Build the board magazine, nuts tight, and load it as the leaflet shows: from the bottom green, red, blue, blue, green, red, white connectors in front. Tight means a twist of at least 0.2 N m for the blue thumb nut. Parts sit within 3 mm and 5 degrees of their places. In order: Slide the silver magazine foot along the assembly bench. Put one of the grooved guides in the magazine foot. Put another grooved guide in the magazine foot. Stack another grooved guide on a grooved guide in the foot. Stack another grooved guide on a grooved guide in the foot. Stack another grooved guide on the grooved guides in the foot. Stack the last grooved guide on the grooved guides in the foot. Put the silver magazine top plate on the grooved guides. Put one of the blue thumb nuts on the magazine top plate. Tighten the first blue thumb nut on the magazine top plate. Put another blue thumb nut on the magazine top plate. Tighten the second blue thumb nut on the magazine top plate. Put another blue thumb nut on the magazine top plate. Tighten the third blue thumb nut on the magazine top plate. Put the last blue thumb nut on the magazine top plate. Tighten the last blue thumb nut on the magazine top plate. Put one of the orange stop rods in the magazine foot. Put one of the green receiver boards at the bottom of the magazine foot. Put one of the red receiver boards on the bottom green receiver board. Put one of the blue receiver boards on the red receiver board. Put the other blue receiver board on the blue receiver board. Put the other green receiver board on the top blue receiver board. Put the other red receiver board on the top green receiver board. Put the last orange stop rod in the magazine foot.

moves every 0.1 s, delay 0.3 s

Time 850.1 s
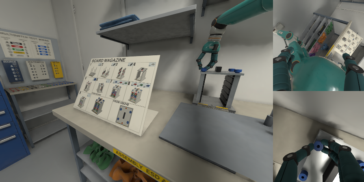C516 R609508403498598518595508471016t500480646i512514646m488514645e605454317 L442538157520558579474425561126t500575645i512426647m488426647e503507091 E454516

R499502501499549509500
R499502501500530506500
R500502501500510502500
Ri500498500m500494498
R499502501
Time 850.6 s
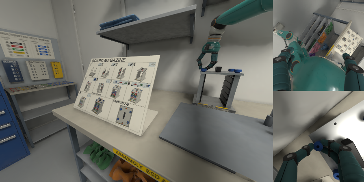C516 R609508403498598518531517407016t500480646i512514645m488513645e605454318 L442538158520558579474425561126t500575645i512426647m488426647e503507091 E454516

hold
Rt500507497i500499500m500495499
R500502501500497500500t500502499m500498500
R500501501500493499500t500499500i500501500m500501500
R499500501501488498500t500498500i500502500m500502500
R499500502501481497500t500497500i500504500m500504500
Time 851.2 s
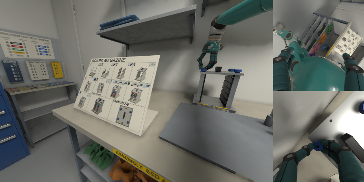C516 R609508403498598517528517405017t500480646i512514646m488513645e604454318 L442538158520558579474425561126t500575645i512426647m488426647e503507091 E454516

R500500501501467494500t500496500i500504500m500505500
R501500501502455491500t500497499i500507500m500508501
R501500501502451491500i500507500m500509501
R500500500501449491500t500500499i500505500m500506501
R500500500501449491500i500502501m500503501
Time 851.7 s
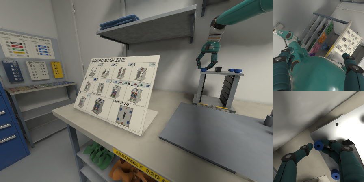C516 R609508403498598517565514425025t500475647i512519646m488517645e605454318 L442538157520558579474425561126t500575645i512426647m488426647e503507091 E454516

R500500500502449491500m500500501
R500500500502449491500
R500499500501449491500
R500500500501449491500
R500500500502449490500
